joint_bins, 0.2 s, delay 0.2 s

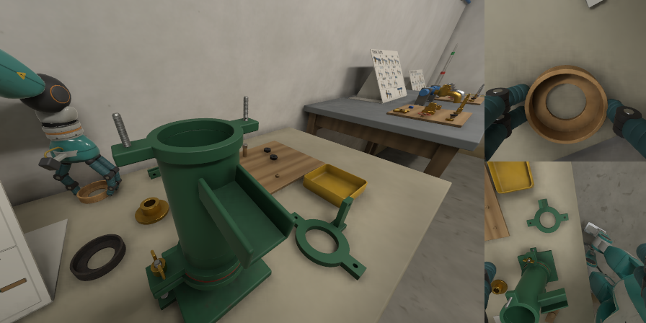R joints 98 72 -54 117 -66 105 44, 362 -197 385, 0 1 -100, -88 -48 -1, 126, tips 0 -75 146, 12 74 147, -12 74 147. L joints 90 50 -124 54 -50 51 103, 558 386 19, -1 0 -100, -11 99 0, 68, tips 0 45 146, 12 -40 147, -12 -41 147. Torso joints 480. Base. Head 0 30. Camera 199 0 309, 87 0 -50, 0 -100 0

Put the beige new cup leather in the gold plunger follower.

128 128 128 128 128 128 128 255 128 128 128 128 128 128 128 128 128 134 132 127 135 127 129 131 99 128 128 128 128 128 128 128 128 128 128 128 128 128 128 128
